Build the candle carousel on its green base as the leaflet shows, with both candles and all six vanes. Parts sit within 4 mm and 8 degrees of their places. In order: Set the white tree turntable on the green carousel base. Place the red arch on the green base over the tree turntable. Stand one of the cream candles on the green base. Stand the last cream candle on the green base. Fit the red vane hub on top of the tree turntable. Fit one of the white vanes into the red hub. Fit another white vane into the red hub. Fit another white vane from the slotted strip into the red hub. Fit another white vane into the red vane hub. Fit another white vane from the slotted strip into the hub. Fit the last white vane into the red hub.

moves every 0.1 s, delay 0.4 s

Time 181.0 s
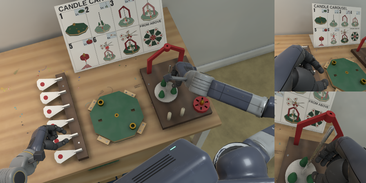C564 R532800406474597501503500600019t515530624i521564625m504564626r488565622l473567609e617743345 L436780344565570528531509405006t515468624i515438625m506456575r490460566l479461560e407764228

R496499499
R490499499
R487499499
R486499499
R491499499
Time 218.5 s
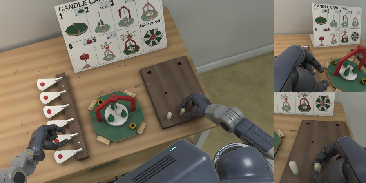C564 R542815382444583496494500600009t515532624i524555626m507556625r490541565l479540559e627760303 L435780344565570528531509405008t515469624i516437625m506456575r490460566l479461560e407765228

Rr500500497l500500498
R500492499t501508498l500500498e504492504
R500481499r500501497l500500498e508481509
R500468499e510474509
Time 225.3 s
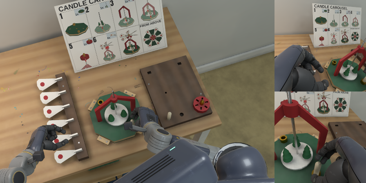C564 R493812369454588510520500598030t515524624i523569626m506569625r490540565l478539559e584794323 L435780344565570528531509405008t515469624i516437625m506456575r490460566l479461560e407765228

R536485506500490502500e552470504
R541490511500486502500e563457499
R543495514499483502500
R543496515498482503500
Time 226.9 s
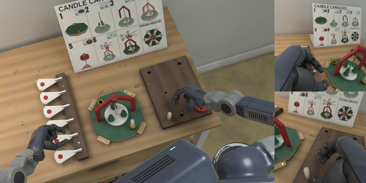C564 R535804381449584480466501594030t515524624i523569626m506569625r490540566l479539559e628724329 L435780344565570528531509405008t515469624i516437625m506456575r490460566l479461560e407765228

R499501499500500500500
hold
hold
R495505496
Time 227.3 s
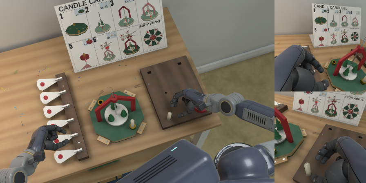C564 R535809380449583478460500592030t515524624i523569626m506569625r490540566l479539559e629734327 L436780344565570528531509405008t515469624i516437625m506456575r490460566l479461560e407765228

R489511494e492498517
R487512493e493505513
R489509494e496515503
R494504496
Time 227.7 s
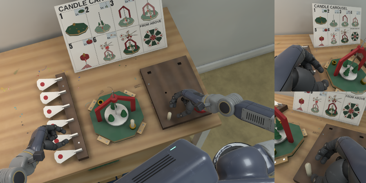C564 R534810380449583478460500592030t515524624i523569626m506569625r490540566l479539559e629735327 L435780344565570528531509405008t515469624i516437625m506456575r490460566l479461560e407765228

hold
hold
Rt500504500i500495500m500496500
R500500500m500495500
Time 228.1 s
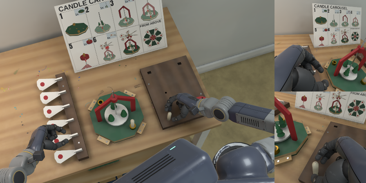C564 R529815378449583477460501592030t515524624i523569626m506569625r490540566l479539559e627737332 L435780344565570528531509405008t515469624i516437625m506456575r490460566l479461560e407765228

Rt500504500i500494500m500495500
Rt500504500i500494500m500495500
Rt500504500i500494500m500495500
Ri500494500m500495500
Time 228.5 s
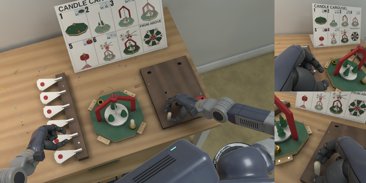C564 R529815378449583478460500592030t515524624i523569626m506569625r490540566l479539559e627738331 L435780344565570528531509405008t515469624i516437625m506456575r490460566l479461560e407765228

Rt500504500i500494500m500495500
Rt500504500i500494500m500495500
Rt500499500m500495500
Ri500499499m500494500
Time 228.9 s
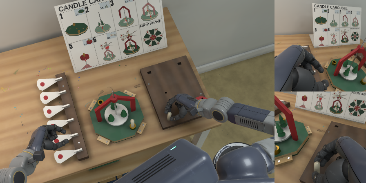C564 R529815378449583478460500592015t515530624i523561626m506561626r490540566l479539559e626738331 L435780344565570528531509405008t515469624i516437625m506456575r490460566l479461560e407765228

Rt501505499i499496499m500499499
Rt501512497i499495498m500499498r500500498l500500498
Rt501510498i499496499r500500497
Rl501500497
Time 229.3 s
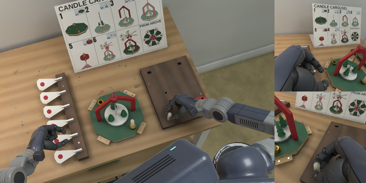C564 R529815378449583478460500592009t515532625i524556626m506556626r490540566l479539559e626738331 L435780344565570528531509405008t515469624i516437625m506456575r490460566l479461560e407765228

Rr500500497
Ri499495498r500500497l501500498
Rl500500498
Rr500501497l500500498
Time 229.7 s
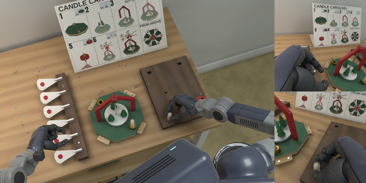C564 R529815378449583478460501592007t515533624i524555626m506555625r490540564l479539558e626738331 L435780344565570528531509405008t515469624i516437625m506456575r490460566l479461560e407765228

Rl500501498
R500500499t501508498
Rm500497499r500501498l500501499
Ri499494498l500501499
R500500499
Rr500501499l500501499
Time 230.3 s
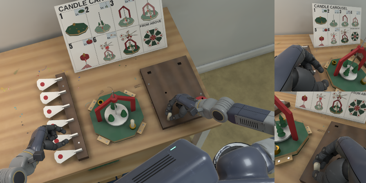C564 R529815378449583478460501592007t515533624i524555626m506555625r490541559l479539554e626738331 L435780344565570528531509405008t515469624i516437625m506456575r490460566l479461560e407765228

Rt501509498
R500494499
R500483498
R499470500t501509497r499501499l500500499
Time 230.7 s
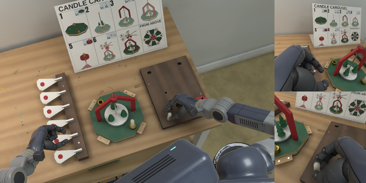C564 R529815378449583478460500592007t515533624i524555626m506555625r490542558l478541552e626738331 L435780344565570528531509405008t515469624i516437625m506456575r490460566l479461560e407765228

R497459504500499500500
R491458512499495501500
R483464523499491501500
R476474533499488502500
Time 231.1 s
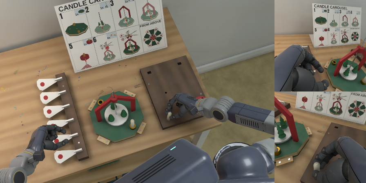C564 R529814378449583477460501592007t515533625i525555626m506556625r490542557l478542552e627737331 L435780344565570528531509405008t515469624i516437625m506456575r490460566l479461560e407765228

R472485539498486503500
R470492542497485503500e466530540
R469496541498485503500e458522543
R465497537499485503500
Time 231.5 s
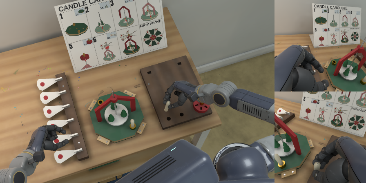C564 R525796384450583474454501589007t515534624i525555626m506556625r489543556l478542551e626729335 L435780344565570528531509405008t515469624i516437625m506456575r490460566l479461560e407765228

R460499531499486502500
R455501521498487502500
R451504510498487502500e443505527
R450506499499489502500t503509498i498493498m500496498e447503521
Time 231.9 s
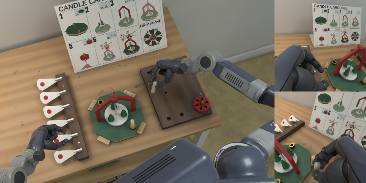C564 R512791401454579460436502577007t514534624i525555626m506556625r489543556l478542551e612741352 L435780344565570528531509405008t515469624i516437625m506456575r490460566l479461560e407765228

R450507491500491501500e452504514
R451508487500492501500e453507509
R452509486499492502500e451505506
R459514483499493501500
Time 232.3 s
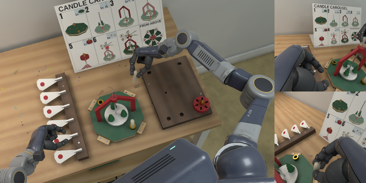C564 R493792411462576448421502561007t514534624i525555626m506556625r489543556l478542551e588746367 L435780344565570528531509405008t515469624i516437625m506456575r490460566l479461560e407765228

R470522478500496501500
R481524477500498501500
R491520481
R498512487
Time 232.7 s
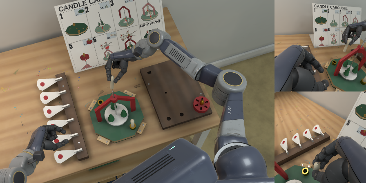C564 R471795406468575442413501549007t515533625i524555626m507555625r489543556l478542551e566748371 L435780344565570528531509405008t515469624i516437625m506456575r490460566l479461560e407765228

R501505494
R501501499
hold
hold
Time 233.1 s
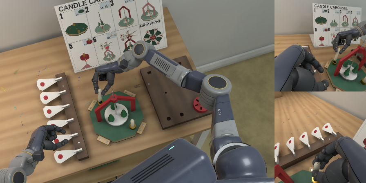C564 R461805398470574440411500545007t516533625i524555626m507555625r489543556l478542551e559754370 L435780344565570528531509405008t515469624i516437625m506456575r490460566l479461560e407765228

R501501499503500498500
R500502499506500497500t501509497m500498499
R501502500
R502501501
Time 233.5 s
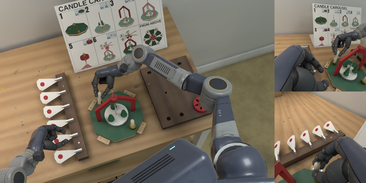C564 R461806396470574440411500545007t516533625i524555626m507555625r489543556l478542551e560755369 L435780344565570528531509405008t515469624i516437625m506456575r490460566l479461560e407765228

R502501502501500500500
R502501502
R502501501
R502502500
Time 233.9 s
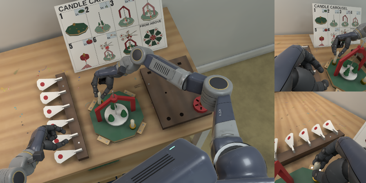C564 R461807396472578444411500545006t515534624i524555626m507555625r489543556l478542551e560754370 L435780344565570528531509405008t515469624i516437625m506456575r490460566l479461560e407765228

R501501499502498499500
R499501496505496497500
R497502494507495497500
R498502493506495497500e495493503
